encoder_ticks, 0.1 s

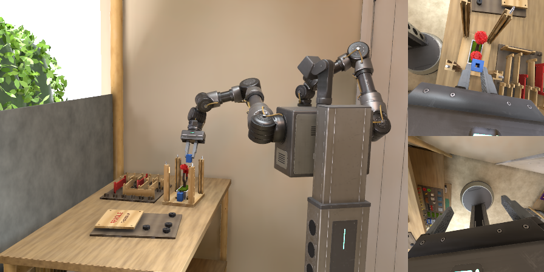R joints 148 8 -120 122 -41 38 -154, 380 -69 289, 0 0 -100, 0 -100 0, 110. L joints 113 -14 109 105 51 46 142, 396 493 195, -48 25 -84, 46 89 1, 23. Torso joints 678. Base. Camera -1728 924 618, 96 -23 -15, -22 -97 2
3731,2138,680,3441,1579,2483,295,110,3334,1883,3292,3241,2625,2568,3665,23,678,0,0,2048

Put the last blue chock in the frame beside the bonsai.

3731,2138,680,3441,1579,2483,294,110,3290,1892,3315,3243,2613,2515,3679,0,678,0,0,2048
